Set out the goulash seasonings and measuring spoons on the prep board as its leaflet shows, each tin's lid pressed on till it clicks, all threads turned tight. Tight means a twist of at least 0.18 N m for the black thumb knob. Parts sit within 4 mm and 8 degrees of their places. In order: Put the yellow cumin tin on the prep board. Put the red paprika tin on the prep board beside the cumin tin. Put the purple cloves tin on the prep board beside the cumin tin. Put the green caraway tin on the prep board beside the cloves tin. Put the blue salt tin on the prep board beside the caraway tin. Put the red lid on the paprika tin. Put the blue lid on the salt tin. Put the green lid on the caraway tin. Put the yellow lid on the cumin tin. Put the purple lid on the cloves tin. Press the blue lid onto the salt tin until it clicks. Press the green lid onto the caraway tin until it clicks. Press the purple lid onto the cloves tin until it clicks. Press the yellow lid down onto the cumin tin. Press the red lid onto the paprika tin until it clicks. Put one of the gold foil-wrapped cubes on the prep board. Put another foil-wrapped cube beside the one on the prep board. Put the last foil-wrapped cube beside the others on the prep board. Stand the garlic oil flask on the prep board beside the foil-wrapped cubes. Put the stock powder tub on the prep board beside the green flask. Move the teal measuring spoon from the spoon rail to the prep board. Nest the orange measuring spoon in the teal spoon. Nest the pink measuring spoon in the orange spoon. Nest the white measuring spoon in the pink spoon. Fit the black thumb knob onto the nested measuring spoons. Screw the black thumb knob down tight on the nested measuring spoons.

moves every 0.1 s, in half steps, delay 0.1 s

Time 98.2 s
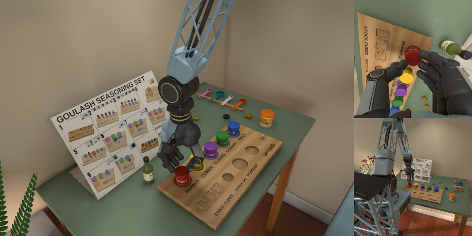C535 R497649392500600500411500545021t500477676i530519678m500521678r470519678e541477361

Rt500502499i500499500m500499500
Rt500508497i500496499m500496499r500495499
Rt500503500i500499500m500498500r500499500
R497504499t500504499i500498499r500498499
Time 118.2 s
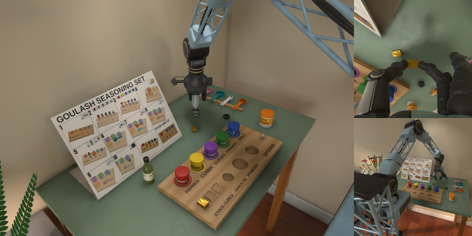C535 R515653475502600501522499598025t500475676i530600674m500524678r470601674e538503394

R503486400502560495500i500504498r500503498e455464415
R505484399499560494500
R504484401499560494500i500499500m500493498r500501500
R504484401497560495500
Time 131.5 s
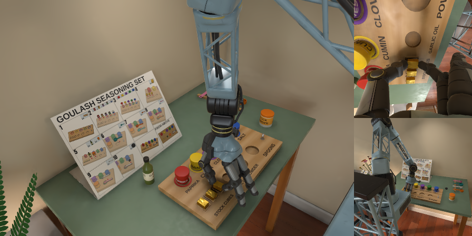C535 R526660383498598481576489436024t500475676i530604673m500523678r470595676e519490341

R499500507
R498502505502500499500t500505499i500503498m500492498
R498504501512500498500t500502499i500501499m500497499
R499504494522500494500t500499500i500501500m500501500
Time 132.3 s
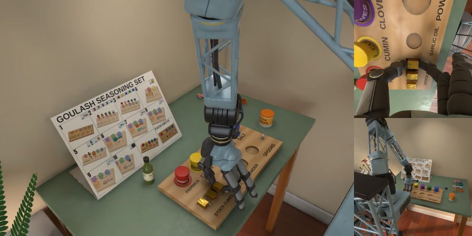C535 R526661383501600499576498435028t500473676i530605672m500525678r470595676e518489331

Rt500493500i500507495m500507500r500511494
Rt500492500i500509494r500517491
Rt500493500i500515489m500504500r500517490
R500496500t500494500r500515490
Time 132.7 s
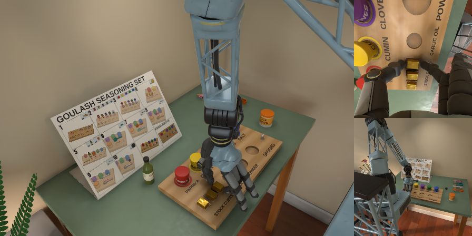C535 R525661383501600499576499435041t500466676i530612668m500531678r470610668e518488331

R498476501i500507494r500513490
R492454502500494500500i500505495m500503500r500510492
R469442506500476500500t500499500i500506495
R443444513500458500500t500501500i500506495r500503497e518478454
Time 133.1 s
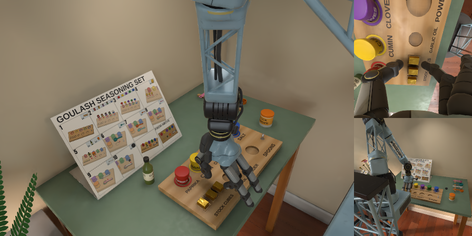C535 R523652383501600499581499441047t500463676i530621660m500533678r470623658e523483325

R424452520502446499500
R416458522502440499500
R412462524501440502500
R410466523499440503500
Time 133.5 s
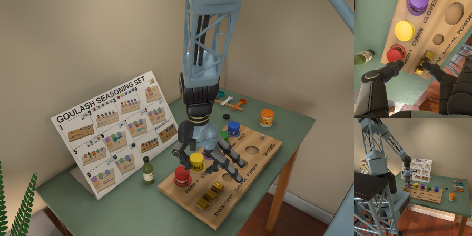C535 R505643388501600501598499480047t500464676i530624657m500534678r470624657e524481320

R408470524498440501500
R408472524500442500500
R408474524501442502500
R411474522499442503500
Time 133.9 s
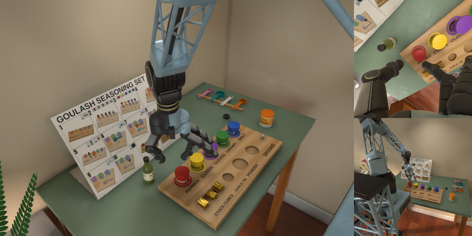C535 R485637393501600501597499524047t500464676i530624657m500534678r470624657e523483322

R420474522499448503500
R430480518499456503500
R448500513499466503500e484518516
R466518510501478502500e480522513
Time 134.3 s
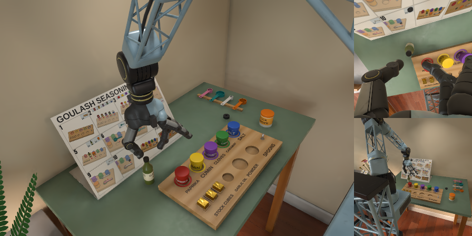C535 R470633397500600500583500556047t500464676i530624657m500534678r470624657e520486326

R482516505501490502500e490512510
Re498502505
hold
R502500499
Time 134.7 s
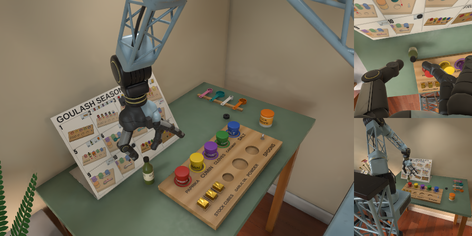C535 R468635397500600501580500560047t500464676i530624657m500534678r470624657e518488327

R500504500
R501514502
R503528501498498501500
R501542502
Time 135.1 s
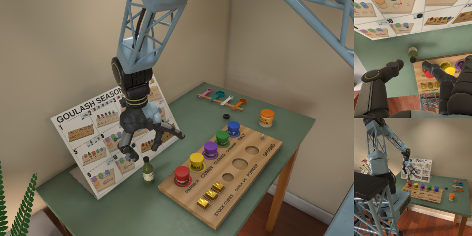C535 R468638397500600500580500560047t500464676i530624657m500534678r470624657e517489329

R501548502500500500500
R500548500
R499546498
R500540500
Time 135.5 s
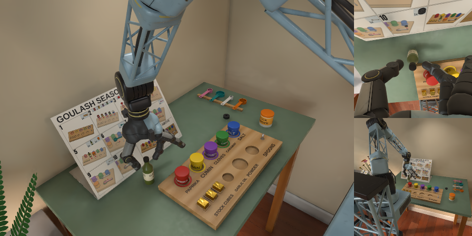C535 R468649397500600500580500560047t500464676i530624657m500534678r470624657e513495332

R503532501
R502522499
R502516499t500501500m500499500
R500510500t500505500m500495500
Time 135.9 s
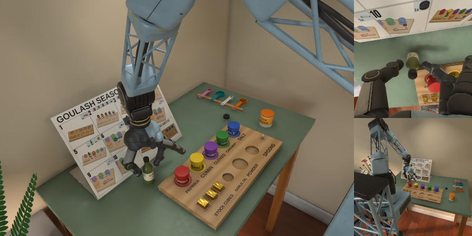C535 R468654397500600500580500560047t500464676i530624657m500534678r470624657e511498334

R500506500
Rt500505500m500495500
Rt500504500m500495500
Rt500504500m500496500
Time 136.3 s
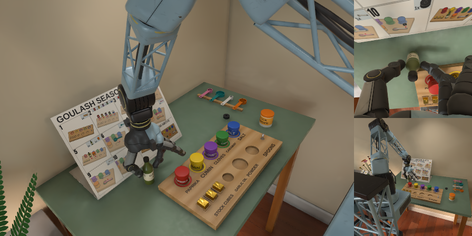C535 R468655397500600500580500560036t500469676i530624657m500528678r470624657e511498334

Rt500502500m500496499r500500501
Rt500510497i500496503m500485495r500497503
Rt500517494i500493506m500474490r500493506
R501496502t500520493i500493506m500471488r500493506
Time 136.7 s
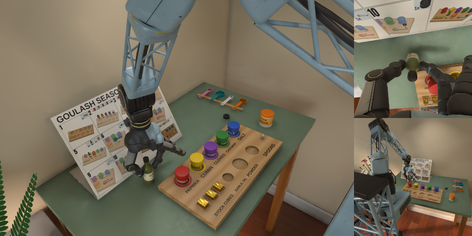C535 R468655397500600500580500560030t500471675i530621660m500525677r470622659e511498334

R505474502i500492506m500473489r500492506
R512448500t500518494i500492506m500474490r500492506
R534432499t500517495i500492506m500475491r500492506
R558428497t500516495i500492505m500476491r500492505
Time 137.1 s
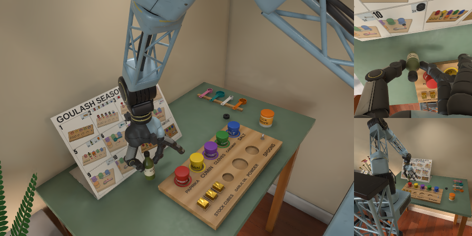C535 R472646397499600500580500560029t500472675i530612667m500525677r470612667e516491332

R582432500t500515495i500492505m500477491r500492505
R599438497499498498500t500514496i500494504m500478492r500492505e567432488
R614458491t500513496i500493504m500479493r500492505e565440493
R619482488i500495502m500480493r500492504e560448505
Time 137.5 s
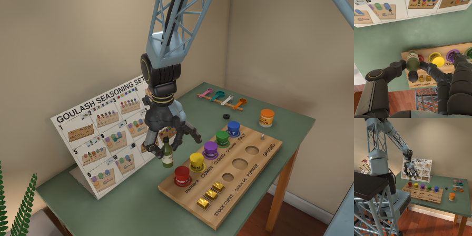C535 R492634396499600500579501561029t500472675i530604673m500525677r470603673e530477330

R622504489t500512496i500498501m500481493e553460516
R622516489499498498500i500498501m500482494e544470526
R615522488t500511497i500496502r500496501e538478531
R606524493i500497501r500497501
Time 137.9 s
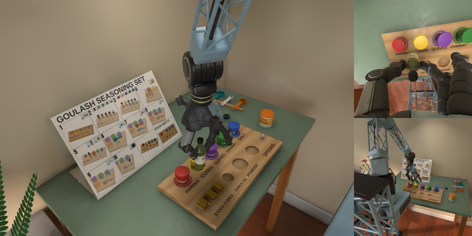C535 R518636394499600500579501562030t500472675i530599675m500525678r470597675e541469336

R592526497i500498501
R574528497i500498501m500483494
R552534498
R530538500
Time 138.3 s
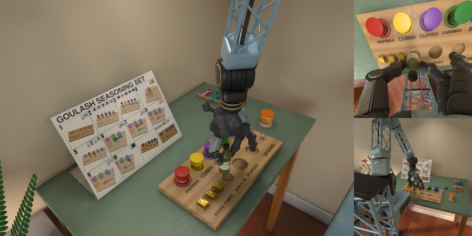C535 R534643393499600500579501562030t500472675i530596676m500525678r470595676e546468346

R512526500t500511497i500499500m500484495
hold
Ri500499500
Rt500510497
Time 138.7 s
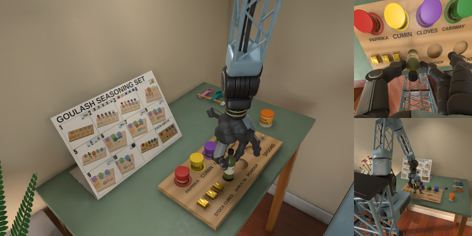C535 R536646393500600500579500562030t500472675i530595676m500525678r470594676e545470350

hold
R499504503t500509497m500485495
R499510503
R499514503
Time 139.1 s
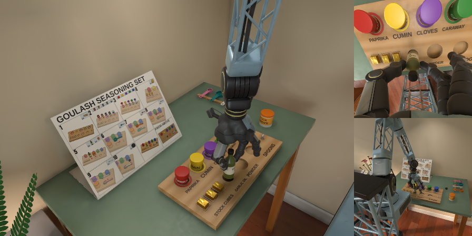C535 R535647393500600500579500562030t500472675i530594676m500525678r470594676e544471351

R499514503
R500512500
R500512500
R500510500
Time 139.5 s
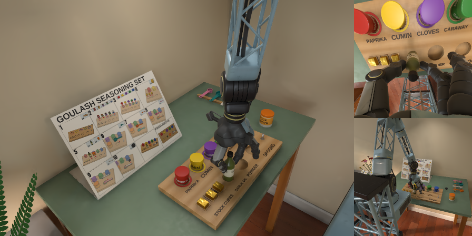C535 R535650394500600500579500562030t500472675i530594676m500525678r470594676e543473354

R500508500t500507498m500489497
R500506500t500502499m500496499
R500504500t500499500m500501500
hold
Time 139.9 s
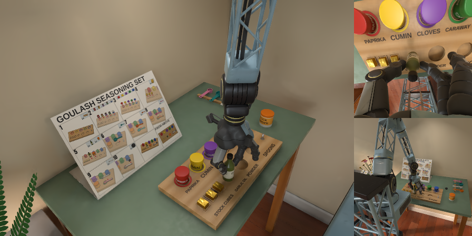C535 R535652394500600500579500562032t500471676i530594676m500526678r470594676e542473356

Rt500499500m500501500
Rt500499500m500501500
Rt500497500m500503500
Rt500494500i500510495m500505500r500510495
Ri500517491r500517491
Rt500497500i500520488m500503500r500517491
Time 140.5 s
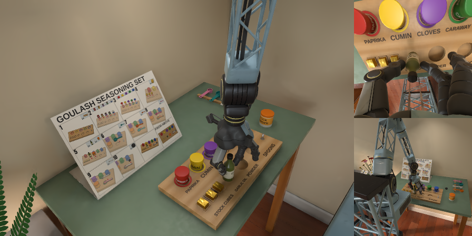C535 R535652394500600500579500562040t500467676i530599674m500530678r470599674e542473356

R500484500i500516489r500516490
R500460500i500514490r500514490
R502436499i500510492r500511491
R502418499m500501500r500507494
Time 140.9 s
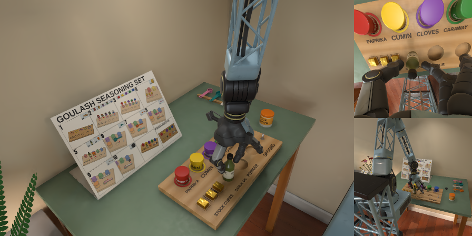C535 R535646394499600500579501562044t500465676i530620661m500532678r470620661e546469348

R514424522500502500500t500496500m500504500
R537444557499508498500t500493500i500502499m500508500r500504496
R553472587499514498500t500490500m500510500
R562494598499516498500m500508500
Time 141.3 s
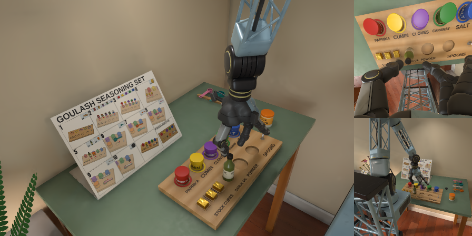C535 R540632402499600500581501558053t500461676i530624657m500537678r470622660e553463345

R566510598500516500500t500494500m500505500r500504496
R568516597502516499500
R568518597502516499500
R567516595502516499500e495534574
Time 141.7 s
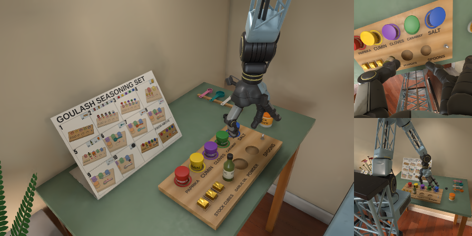C535 R555634423499600500588501548066t500454676i530625657m500543678r470621660e553469361

R568516597502516499500
R568518597502516499500
R570518596502516499500
R569520594500516500500
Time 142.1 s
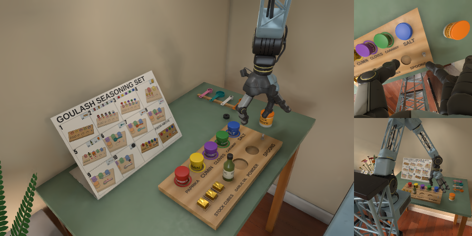C535 R569638444500600500593500537066t500454676i530625657m500544678r470621660e554477378

R565518592502516499500
R560516588502514499500
R554514575503512501500
R546516566503512501500
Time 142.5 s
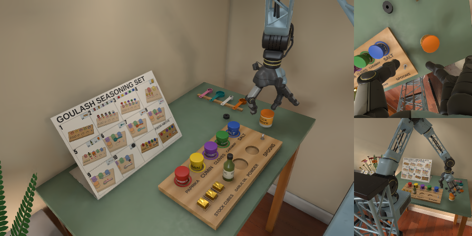C535 R583642463500600499596500527066t500454676i530625657m500544678r470621660e557486393

R536522551502508499500
R523530533502506499500e501534534
R512526516
R506512506
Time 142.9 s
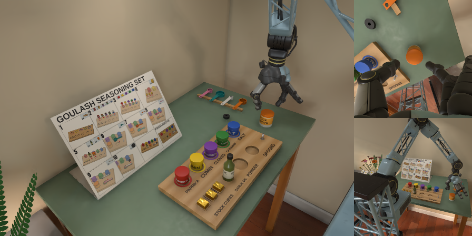C535 R590647473500600500598500521066t500454676i530625657m500544678r470621660e558493401

hold
hold
R499500498
R499504498
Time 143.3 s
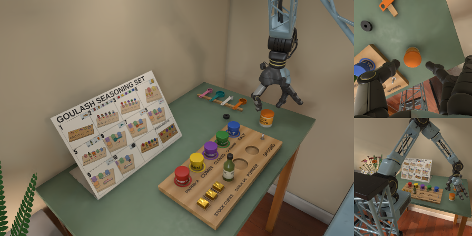C535 R590648473500600500598500521066t500454676i530625657m500544678r470621660e558493401

R498512497
R499526498
R499538498
R500540500
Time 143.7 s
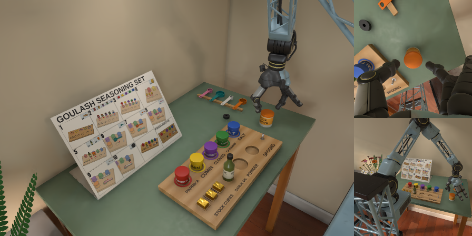C535 R590652473500600500598500521066t500454676i530625657m500544678r470621660e558496404

R500534500
R500524500
R500516500t500502500m500498500r500503497
R500508500t500505500m500495500
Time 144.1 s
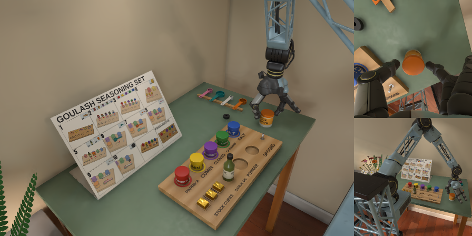C535 R590659473500600500598500521066t500454676i530625657m500544678r470621660e558500407

R502504499t500509500
Rt500505500m500495500
Rt500505500m500495500
Rt500504500m500495500
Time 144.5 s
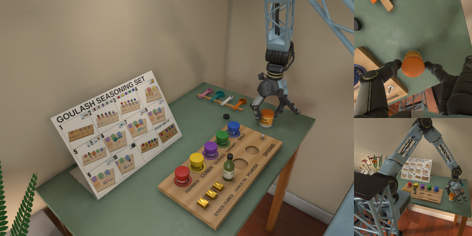C535 R590660473500600500598500521055t500460676i530625657m500538678r470620661e559500407

Rt500503499m500496499
Rt500509498i500496504m500486497r500502499
R500500500t500517496i500493506m500474492r500498502
R499496498t500521494i500493506m500468489r500494505
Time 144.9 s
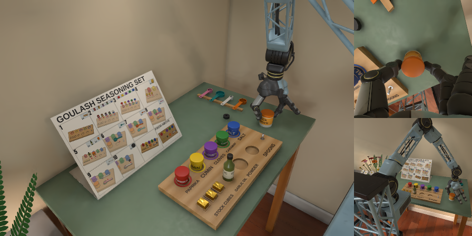C535 R590660473500600500598500521048t500463675i530622660m500534678r470621661e559500407

R495478496i500492506m500471490r500492506
R490460490t500520495i500492506m500472491r500492506
R472456470t500518496i500492506m500474492r500493505
R453462448t500516496i500492505m500475493r500492505
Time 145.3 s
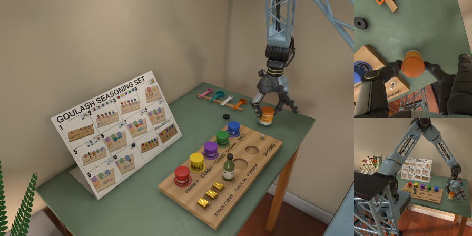C535 R587653470500600501598500521047t500464675i530612667m500534678r470612668e557494402

R438468434i500492505m500477493
R430470424500502500500t500515497i500493504m500478494r500495503e460462428
R429472418t500514497i500493504m500479494r500495503e461462423
R432476412i500494503r500495503
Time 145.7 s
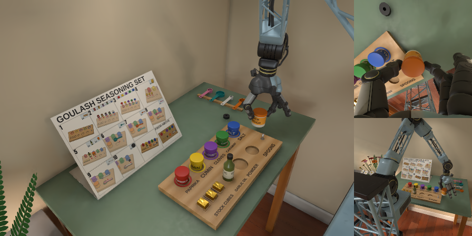C535 R573647454500600501598500520048t500463676i530603672m500534678r470604672e550485387

R438484406t500513497i500495503m500480495
R444492403i500496502m500481495
R447500401497502499500i500497501
R451502399r500499500
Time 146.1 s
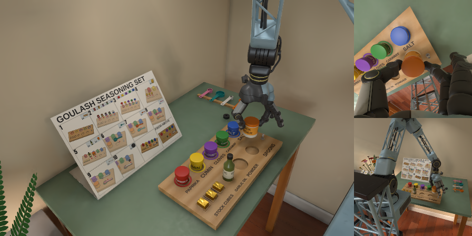C535 R560645433500600501598500519048t500463676i530598675m500535678r470601674e546478371

R454502406i500498501
R461502414
R465504426t500512497i500498501m500482495r500497501
R469510437
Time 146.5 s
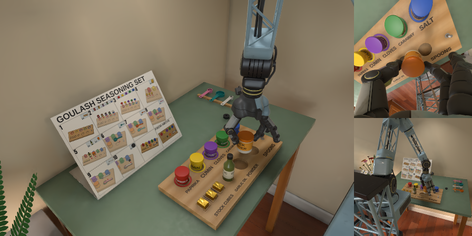C535 R551645414500600501598500519048t500463676i530596676m500535678r470599674e545474360

R479522459500502500500r500496502
R489530476
R497522490498500501500
hold
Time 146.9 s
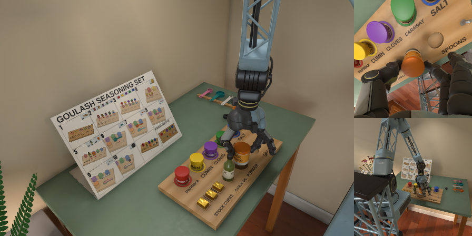C535 R548650408500600500598499518048t500463676i530595677m500535678r470596676e543475361

hold
hold
R499506503
R499512503
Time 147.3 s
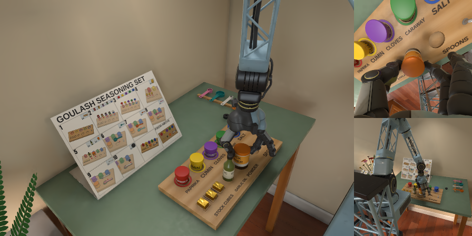C535 R548651408500600500598500518048t500463676i530595677m500535678r470595676e543476362

R501514502
R500512500
R500512500
R500512500
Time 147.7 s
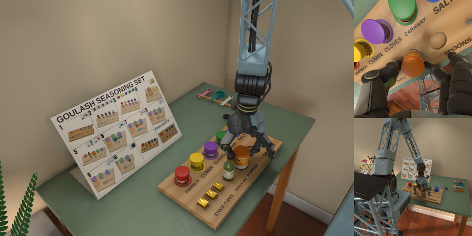C535 R548654408500600500598500518048t500463676i530595677m500535678r470595676e542477365

R501512502
R500510500t500510498m500486497r500499500
R500506500t500503499m500495499r500499500
R500504500t500499500m500501500r500501500
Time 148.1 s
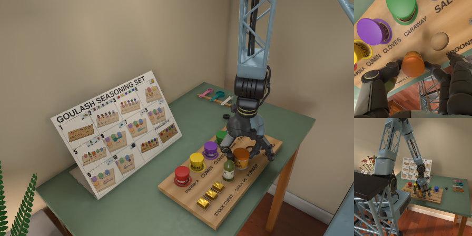C535 R548656408500600500598500518049t500463676i530595677m500535678r470594676e542479367

Rr500501500e495504498
Rt500499500
Rt500499500m500501500
Rt500497500m500503500
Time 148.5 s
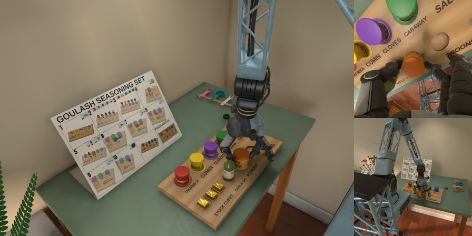C535 R548657408500600500598500518052t500461676i530595677m500537678r470596676e542479367

Rt500493500i500510495m500507500r500509495
Rt500492500i500517491m500506500r500516491
Rt500495500i500523486m500504500r500521487
R500498500t500498500i500519487m500501500r500516489
